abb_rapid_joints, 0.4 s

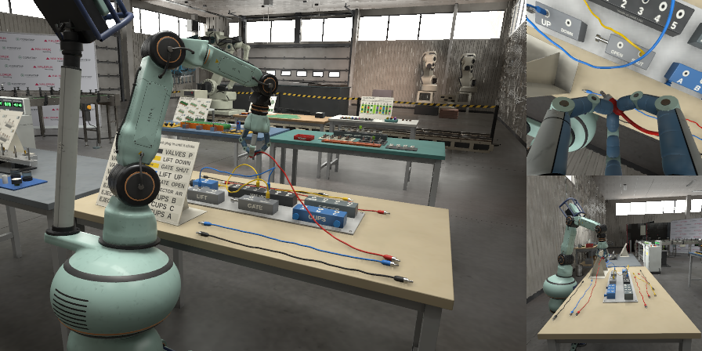R joints 32 3 98 14 75 63, 364 -173 241, 1 15 -99, -15 -98 -15, 10, tips 0 -10 130, 13 5 133, -13 5 133. Torso joints 218. Base. Camera -808 -748 510, 88 40 -25, 42 -91 3
MoveAbsJ [31.7,2.7,98.4,13.7,74.7,62.9], vmax, fine, tool0;
g_MoveTo 9.9;
Set_thumb [0.0,-10.5,130.1];
Set_index [13.3,5.2,132.9];
Set_middle [-13.1,5.3,132.9];
Set_torso [218.3];
Set_base [0.0,0.0,0.0];

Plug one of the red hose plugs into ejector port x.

MoveAbsJ [14.4,6.0,91.7,0.0,72.4,82.6], vmax, fine, tool0;
g_MoveTo 0.0;
Set_thumb [0.0,-10.5,130.7];
Set_index [3.4,4.1,126.9];
Set_middle [-3.2,3.9,126.9];
